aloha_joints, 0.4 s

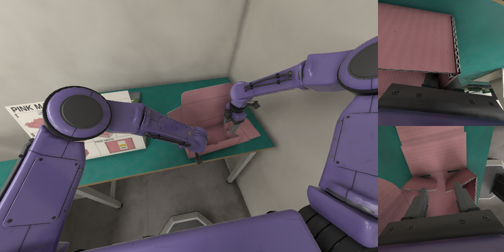R joints 138 23 11 100 -22 -52 -66, 514 -285 881, 1 0 -100, -99 -16 -1, 56. L joints 116 -12 48 95 -77 -69 134, 486 -45 834, 52 16 -84, -15 98 10, 16. Torso joints 713. Base. Head -9 52. Camera 120 -11 1423, 61 -10 -78, -16 -99 0
[2.031, -0.215, 0.834, 1.658, -1.351, -1.199, 2.339, 0.17, 2.406, 0.395, 0.185, 1.738, -0.379, -0.904, -1.154, 0.59, 0.713, 0.000, 0.000, 0.000, -0.160, 0.902]

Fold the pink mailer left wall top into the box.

[2.000, -0.246, 0.817, 1.608, -1.317, -1.222, 2.315, 0.12, 2.380, 0.398, 0.190, 1.719, -0.375, -0.906, -1.161, 0.59, 0.711, 0.000, 0.000, 0.000, -0.160, 0.902]
